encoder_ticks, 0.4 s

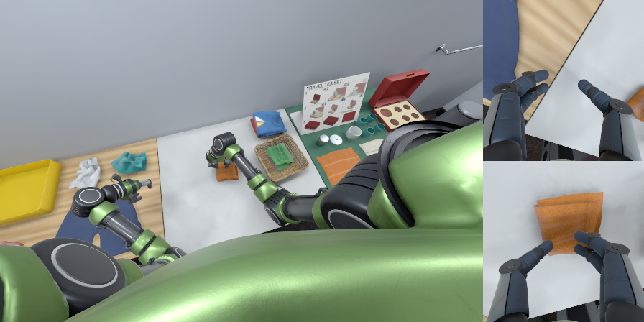R joints -24 7 93 28 -83 120, 477 -9 860, -2 -13 -99, -10 -99 13, 32, tips 0 -25 145, 12 24 147, -12 24 147. L joints 39 -8 119 49 -105 92, 409 361 943, 20 0 -98, 47 -88 10, 45, tips 0 31 146, 12 -30 147, -12 -30 147. Torso joints 697. Base. Camera 92 -16 1682, 42 -12 -90, -27 -96 0
1779,2128,3101,2366,1101,3416,32,0,-25,145,12,24,147,-12,24,147,2493,1962,3407,2603,854,3093,45,0,31,146,12,-30,147,-12,-30,147,697,0,0,2048

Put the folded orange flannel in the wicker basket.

1728,2167,2995,2326,1165,3430,32,0,-24,146,12,24,147,-12,23,147,2493,1962,3408,2604,854,3093,45,0,32,146,12,-30,147,-12,-30,147,697,0,0,2048
